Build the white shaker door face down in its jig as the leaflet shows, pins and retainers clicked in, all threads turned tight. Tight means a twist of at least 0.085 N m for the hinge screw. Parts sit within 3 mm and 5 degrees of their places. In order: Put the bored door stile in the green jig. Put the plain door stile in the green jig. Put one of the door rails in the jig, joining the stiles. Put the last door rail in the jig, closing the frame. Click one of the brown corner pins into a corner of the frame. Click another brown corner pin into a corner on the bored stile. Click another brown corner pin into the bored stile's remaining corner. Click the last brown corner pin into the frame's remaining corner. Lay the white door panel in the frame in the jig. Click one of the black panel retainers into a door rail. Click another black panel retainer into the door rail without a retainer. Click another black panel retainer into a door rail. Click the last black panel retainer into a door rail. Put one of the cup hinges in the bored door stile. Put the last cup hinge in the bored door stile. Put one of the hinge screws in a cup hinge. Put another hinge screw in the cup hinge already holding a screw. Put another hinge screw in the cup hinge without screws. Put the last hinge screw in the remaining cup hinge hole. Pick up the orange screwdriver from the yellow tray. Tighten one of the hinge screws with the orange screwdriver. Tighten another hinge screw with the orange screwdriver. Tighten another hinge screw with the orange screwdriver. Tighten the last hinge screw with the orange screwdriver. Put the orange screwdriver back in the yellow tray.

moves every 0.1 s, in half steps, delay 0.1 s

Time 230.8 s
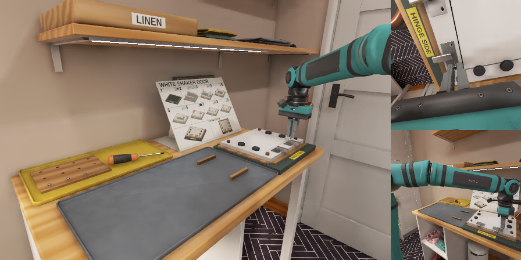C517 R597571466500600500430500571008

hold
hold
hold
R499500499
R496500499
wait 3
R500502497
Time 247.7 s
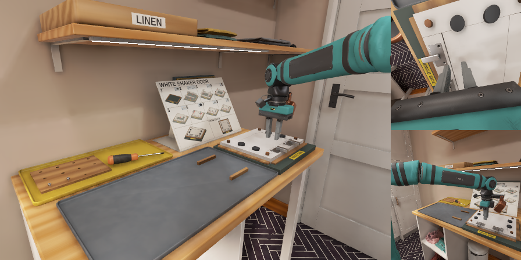C517 R567568451500600500430500571024

R350500447
R352500447
R350500448
R351502449
R350502448
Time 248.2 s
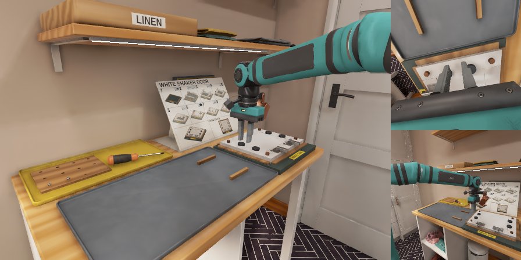C517 R539568441501600500430500571024

R351502449
R350502447
R351500449
R351500446
R352500447
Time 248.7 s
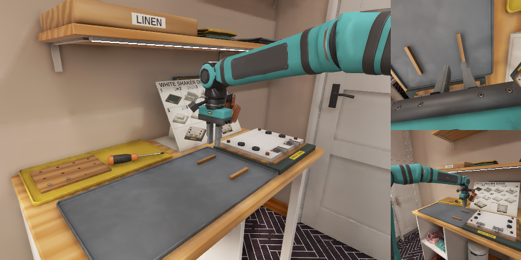C517 R510568432501600500430500571024

R351502449
R351500449
R350502448
R350502448
R351502449
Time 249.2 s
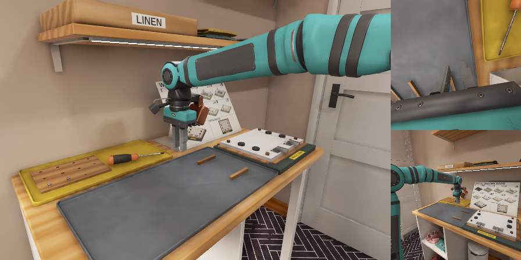C517 R481568422501600500430500571024

R351502449
R351500449
R352500447
R352500447
R352502447
